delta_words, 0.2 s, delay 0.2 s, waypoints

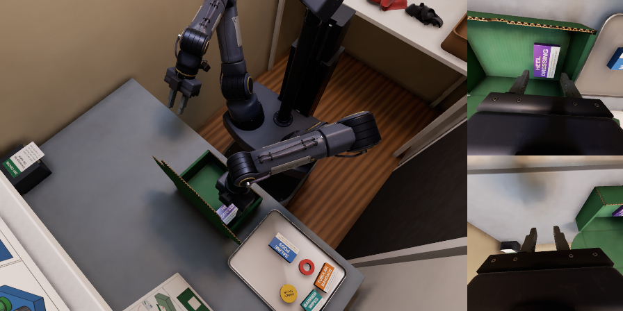R -192 794 535, -36 81 -46, 78 -1 -62, 34. L -8 873 224, -14 98 -15, 73 0 -69, 64. Base. Camera 947, 0 91 41, 100 0 0

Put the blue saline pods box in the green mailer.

R away 1 tipaway 0 L right 42 up 46 near 37 ccw 17 open 3 B500501500
